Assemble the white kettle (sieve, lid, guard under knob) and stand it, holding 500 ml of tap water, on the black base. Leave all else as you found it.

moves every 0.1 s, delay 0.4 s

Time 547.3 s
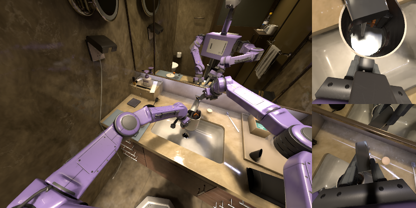C543 R581624391494585552599500512036e600575280 L549662362536591521552500414029e466584302 E507543

hold
hold
hold
hold
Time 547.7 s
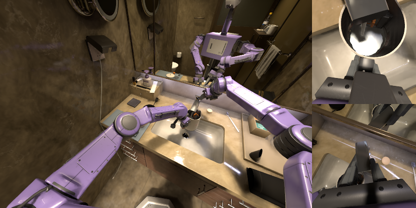C543 R581624391494585552599500512036e600575280 L549662362536591521552500414029e466584302 E507543

hold
hold
hold
hold
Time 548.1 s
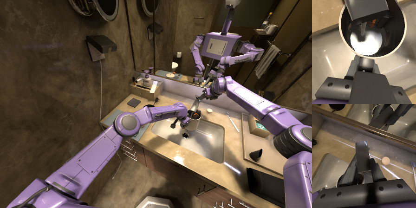C543 R581624391494585552599500512036e600575280 L549662362535591521552500414029e466584302 E507543

hold
R500498500502501500500
R500502498507501501500
R501506496514501502500
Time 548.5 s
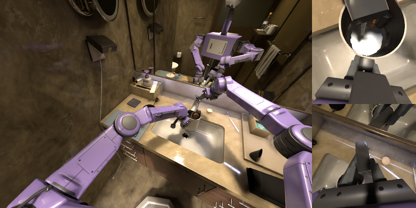C543 R581624391494585552599500512036e600575280 L549662362535591521552500414029e466584302 E507543

R501511494519501502500
R501515493521500502500
R501517493522500502500e526525471
R501517494522500502500e521524475
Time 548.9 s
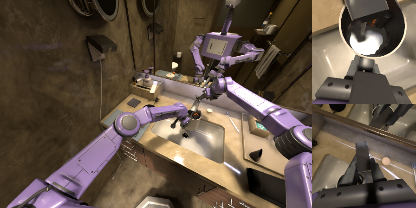C543 R581624391494583555599500512036e601575279 L549662362535591521552500414029e466584302 E507543

R501517495520500502500e516524478
R500514496517500502500
R500511497510500501500
R500506498505500500500
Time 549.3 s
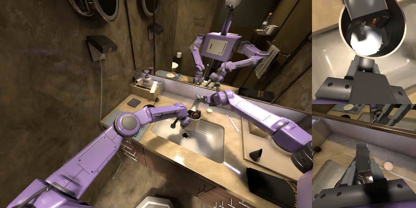C543 R581628390491566574599500511036e611581271 L549662362535591521552500414029e466584302 E507543

R500504498
hold
hold
hold
